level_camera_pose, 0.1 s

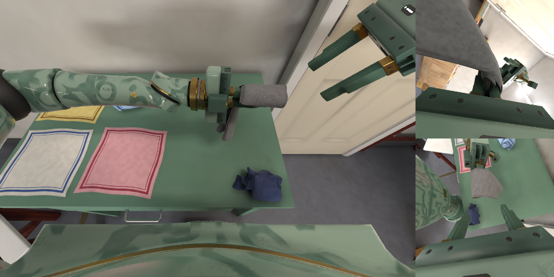R 208 192 238, -57 82 3, 5 0 100, 70. L 117 251 242, 100 0 -9, 3 -93 36, 7. Base. Head 0 60. Camera 1303, 0 87 50, 100 0 0
R552548309443582503505500600070 L529563310600500491503407536007 B500500500 E500500

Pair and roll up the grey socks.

L529563310600500491503407535000
